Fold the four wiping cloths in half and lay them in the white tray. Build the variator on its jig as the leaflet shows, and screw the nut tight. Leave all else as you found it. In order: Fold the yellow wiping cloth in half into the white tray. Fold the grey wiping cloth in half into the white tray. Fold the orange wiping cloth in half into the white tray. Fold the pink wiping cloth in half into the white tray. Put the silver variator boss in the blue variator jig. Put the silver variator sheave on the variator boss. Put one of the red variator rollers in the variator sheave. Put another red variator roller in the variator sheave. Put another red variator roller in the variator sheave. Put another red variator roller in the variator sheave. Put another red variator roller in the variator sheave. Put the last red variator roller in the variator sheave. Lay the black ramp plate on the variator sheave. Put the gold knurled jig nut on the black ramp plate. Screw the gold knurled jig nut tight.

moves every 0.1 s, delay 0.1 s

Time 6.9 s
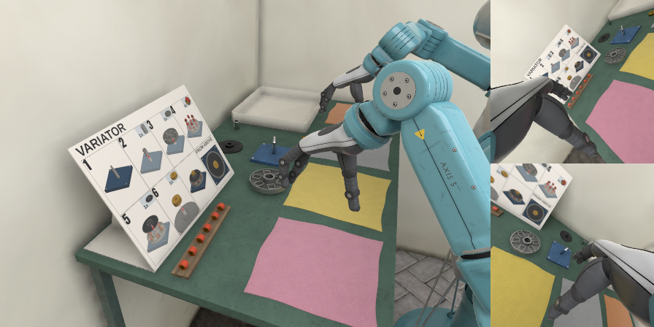C530 R565587472500600500422500563096t515488623i521606624m504606625e630547514 L529579368500600500578500437096t515512623i521394624m504394625e575580309

hold
B499499506
B496498520
B493497537
B491495551
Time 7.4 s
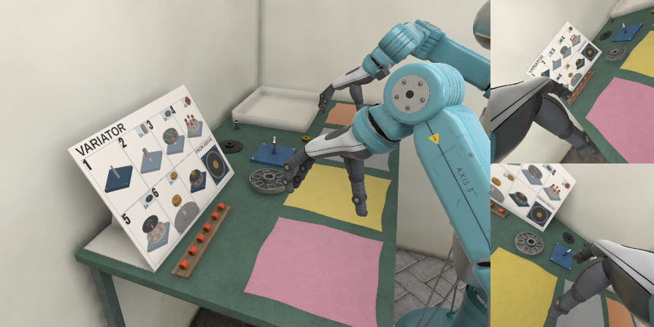C530 R563587468500600500420500559096t515488623i521606624m504606625e628547512 L531579362500600500580500440096t515512623i521394624m504394625e578580307

B489494558
B489494557
B491495549
B494497535
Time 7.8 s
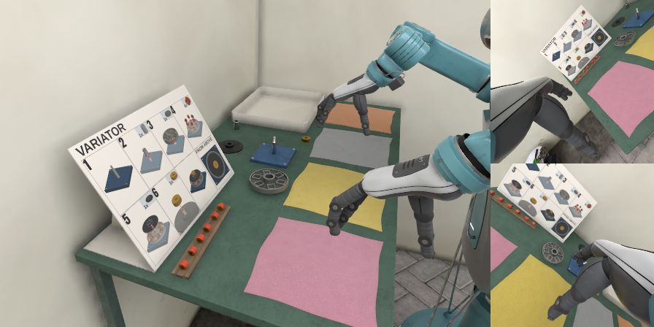C530 R560587447500600500411500545096t515488623i521606624m504606625e615547503 L546579338500600500589500455096t515512623i521394624m504394625e601580292

B497499517
hold
hold
hold
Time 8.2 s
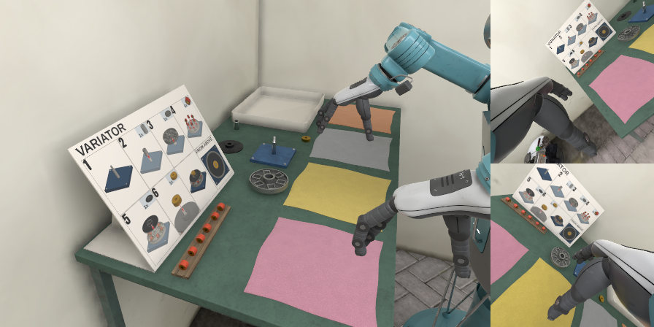C530 R559587442500600500409500541096t515488623i521606624m504606625e611547499 L551579332500600500591500459096t515512623i521394624m504394625e611580287

hold
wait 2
R501501498498500500500
R502504494495501499500e500499500
R504507490492502497500e500501501
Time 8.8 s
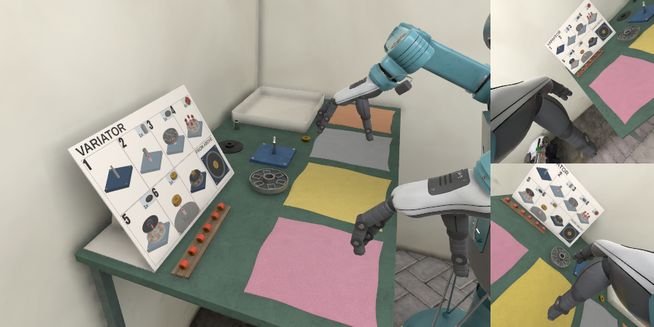C530 R559587442500600499409500541096t515488623i521606624m504606625e611547499 L551579332500600500591500459096t515512623i521394624m504394625e610580287

R506510485488503496500e500502502
R509512480484504495500e501500503
R511513476480505493500e501500503
R514513472476508490500e501504506
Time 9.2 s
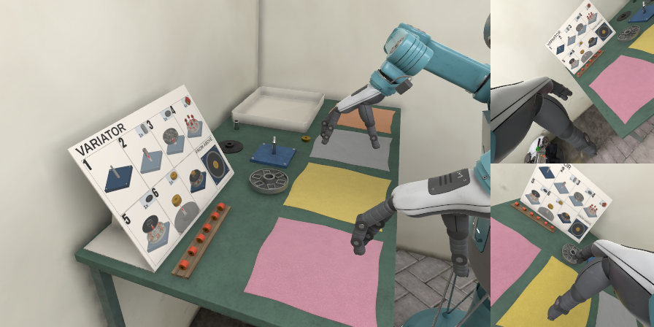C530 R562591435505598482411512544096t515488623i521606624m504606625e611547500 L551579332500600500591500459096t515512623i521394624m504394625e610580287

R518511469473511487500e501504506
R521509466470514484500e502501506
R522506465468517480500e502503507
R522500465466521476500e502503507
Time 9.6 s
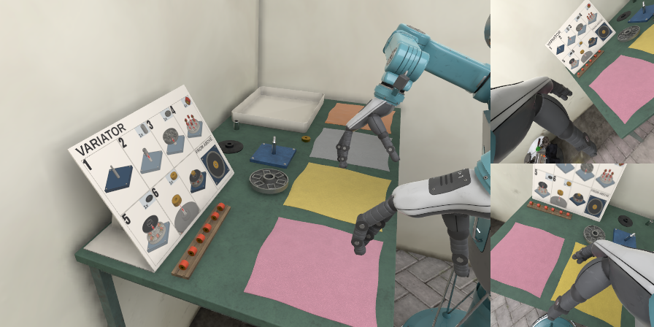C530 R569596420515582444423545545096t515488623i521606624m504606625e612548502 L551579332500600500591500459096t515512623i521394624m504394625e610580287

R521493465465525471500e502505508
R518489467465529466500e502505508
R512485471464532462500e503503508
R505481477464535458500e503505509
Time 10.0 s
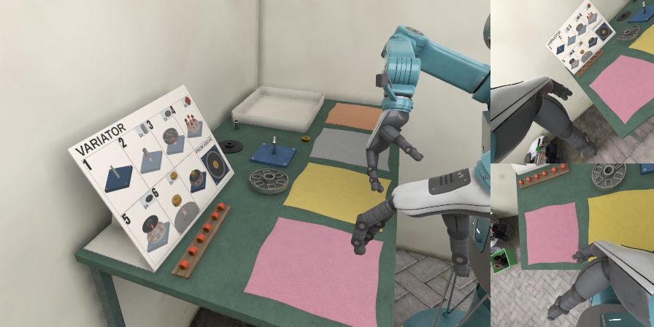C530 R578592403511537408466589531096t515488623i521606624m504606625e613550505 L551578332500600500591500459096t515512623i521394624m504394625e610580287

R496477484465538453500e504505511
R488475492465539449500e504506511
R479473501464539447500e505506512
R472473511462539446500
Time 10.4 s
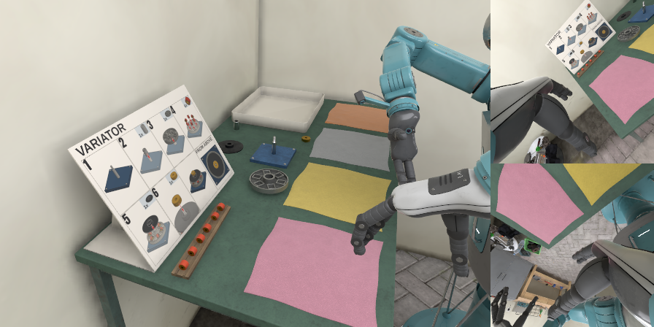C530 R575581395464492407534591479096t515488623i521606624m504606625e614551509 L551578332500600500591500459096t515512623i521394624m504394625e610580287

R466476522461540446500
R463482532461540446500
R463491540461540447500
R467503547461540449500
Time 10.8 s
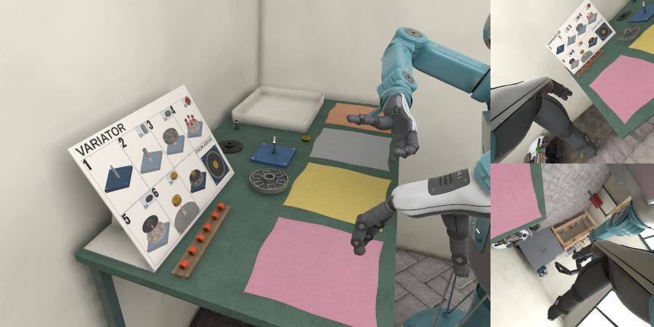C530 R559571406413500451548519415096t515488623i521606624m504606625e618552514 L551579332500600500591500459096t515512623i521394624m504394625e610580287

R473515552462540451500e510507516
R481524555464540454500e510504513
R489530555467540458500e510502512
R498535554471540461500e509502510
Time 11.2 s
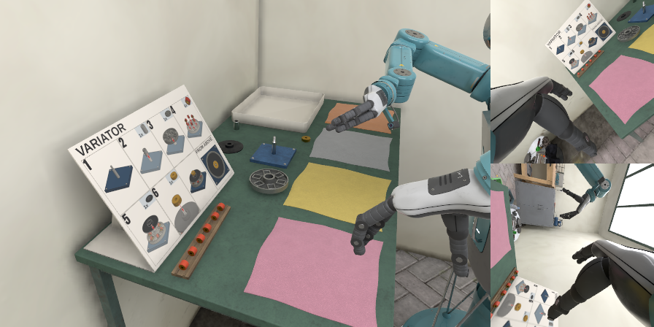C530 R548578429414551491481452414096t515488623i521606624m504606625e622554521 L551579332500600500591500459096t515512623i521394624m504394625e610580287

R507537552475540465500e509503511
R516537549478539468500e509501509
R522535544482537472500e508501508
R525531540486534475500e507501506
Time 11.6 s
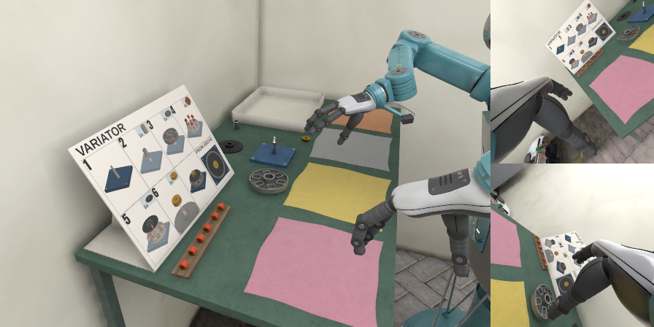C530 R552595452451587503417454467096t515488623i521606624m504606625e626556525 L551579332500600500591500459096t515512623i521394624m504394625e610580287

R528528535490531478500e506500505
R528523530493528481500e505499504
R526518525495524485500
R524514520497520488500
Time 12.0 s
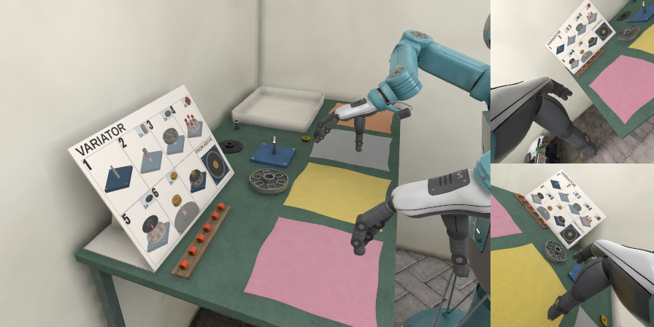C530 R565608467483598502403483516096t515488623i521606624m504606625e630557528 L551579332500600500591500459096t515512623i521394624m504394625e610580287

R520510516498516490500
R515507512499511492500
R509504507500507495500
R504502503
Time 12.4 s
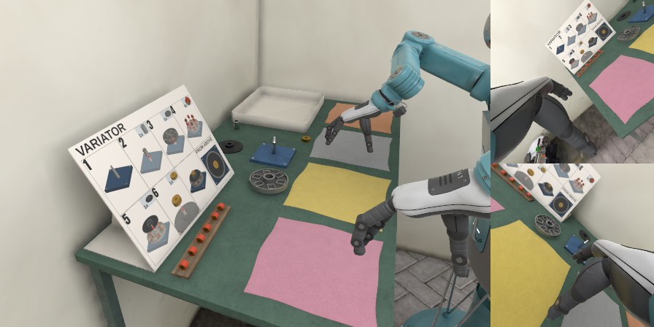C530 R575613474498600499409498540096t515488623i521606624m504606625e632558530 L551579332500600500591500459096t515512623i521394624m504394625e611580287

R501500500501501499500
hold
R500500500500500500500
hold
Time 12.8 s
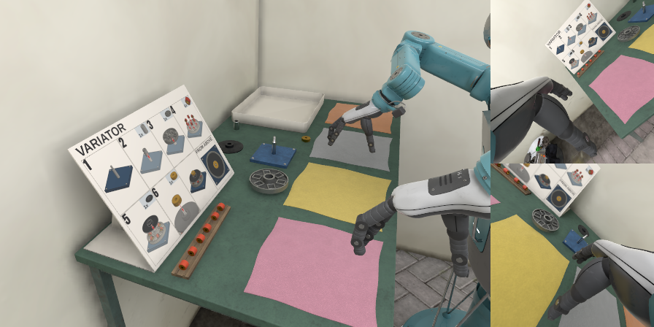C530 R576613475500600500410500543096t515488623i521606624m504606625e631557530 L551579332500600500591500459096t515512623i521394624m504394625e611580287

hold
L500501500
L499502500501499500500
L499503500502498499500
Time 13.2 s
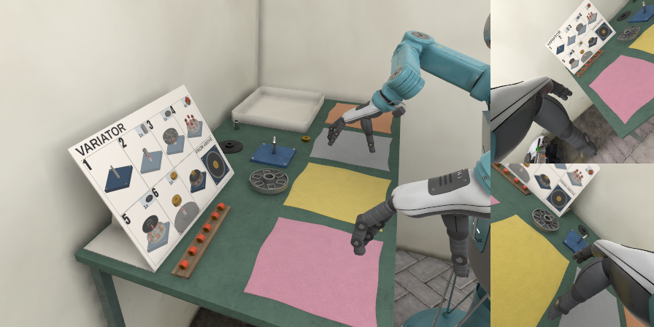C530 R576613475500600500410500543096t515488623i521606624m504606625e631557530 L551579332500600500591500459096t515512623i521394624m504394625e611580287

L499505500502498498500e499505500
Re499503500 L499507500502498498500e498508501
Re500497499 L498508500503497498500e500509502
L497509501504496498500e500510501
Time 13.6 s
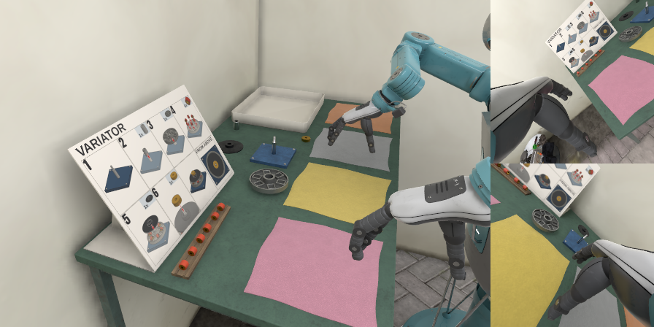C530 R576613475500600500410500543096t515488623i521606624m504606625e631558530 L550581332502600503592499462096t515512623i521394624m504394625e610582287

L497511501505496498500e499511502
L496512503505496497500e499510502
L496513504505496497500e499512502
L496515505506496497500e498514503
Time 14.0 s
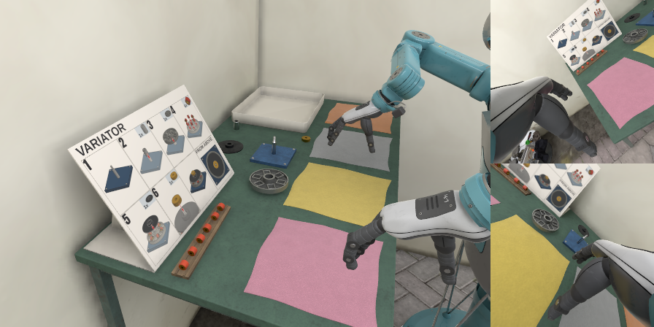C530 R576613475500600500410500543096t515488623i521606624m504606625e632557530 L549585333506599510594498467096t515512623i521394624m504394625e610586288

L495517508507496496500e496516504
R499499500 L494517510508496495500e495516505
L494517512508496495500e493517506
L493517515508496496500e492518507
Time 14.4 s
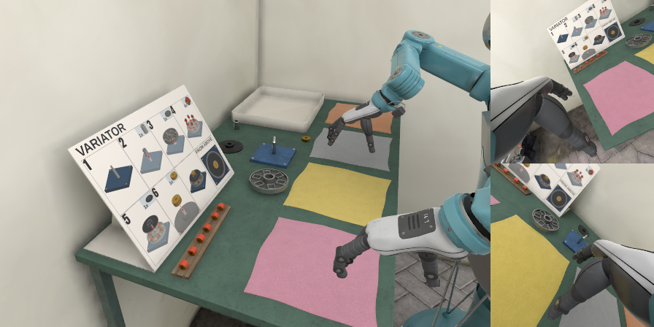C530 R576613475500600500410500543096t515488623i521606624m504606625e632557530 L547592337511597520596495472096t515512623i521394624m504394625e609593290

L492518519508497495500e490519508
L492518522508498495500e488518510
L493517526508498495500e487518511
L493516530508499495500e485518513
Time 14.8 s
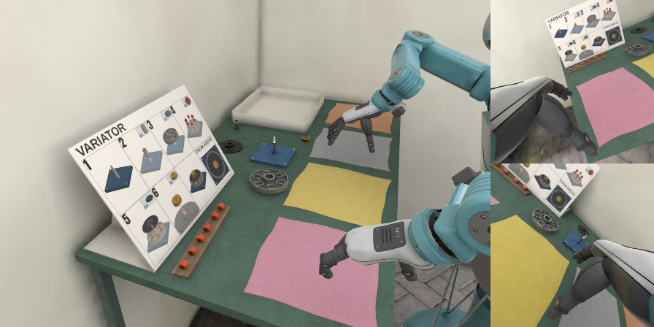C530 R576613475500600500410500543096t515488623i521606624m504606625e631557530 L544599345517593532597490476096t515512623i521394624m504394625e604600293

L493514534508500495500e482518515
L494512537507501495500e480517516
L495510540507502496500e478515518
L496508543506503496500e477513519
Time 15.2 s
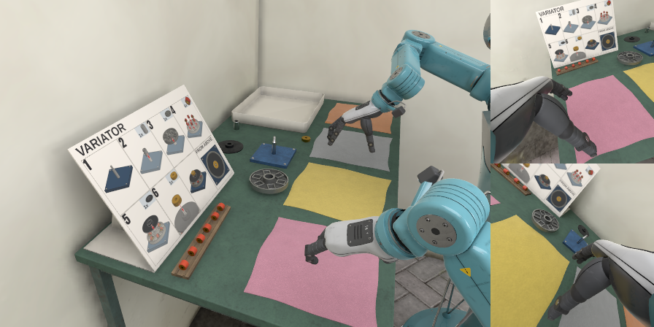C530 R576613475500600500410500543096t515488623i521606624m504606625e631557530 L542605360524588542596485475096t515512623i521394624m504394625e597607299

L498506546505504496500e475510521
L500504548504505497500e474507522
L502502549504505498500e474505523
L504500549503505498500e473502524
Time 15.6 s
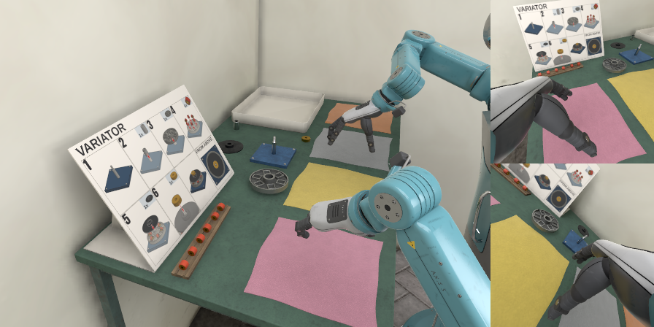C530 R576613475500600500410500543096t515488623i521606624m504606625e631557530 L542608379532583546593482468096t515512623i521394624m504394625e586611308

L506498549501506499500e473498525
L509497548500506500500e473494525
L511496546499506501500e474490524
L513497543498506502500e475487523
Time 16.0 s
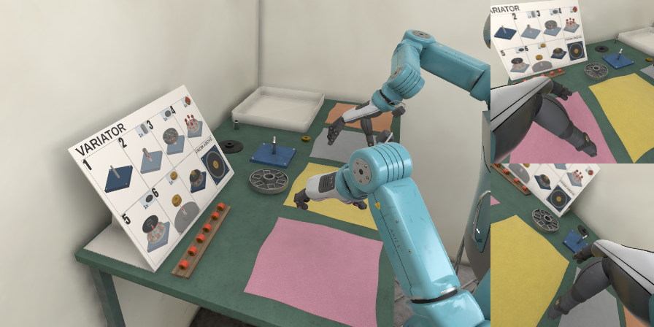C530 R576613475500600500410500543096t515488623i521606624m504606625e631557530 L545607400537582544590480460096t515512623i521394624m504394625e574610319

L514497540497506503500e476484522
L515498536496505503500e477481522
L515499533495505504500e479479521
L514500529494504505500e482477520
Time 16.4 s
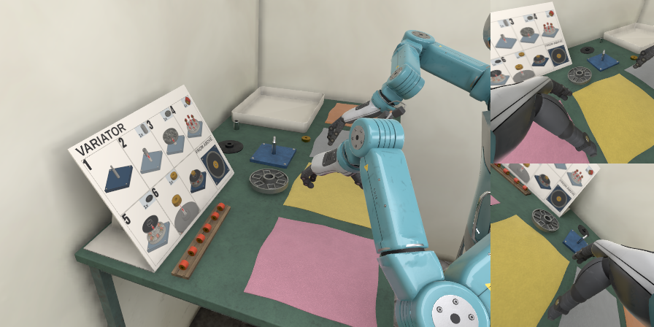C530 R576613475500600500410500543096t515488623i521606624m504606625e631557530 L551606417538585536587481453096t515512623i521394624m504394625e564603329

L513501525494503506500e484475519
L512503521494503506500e486474517
L510504517493502507500e488473515
L507504514493501507500e490472514
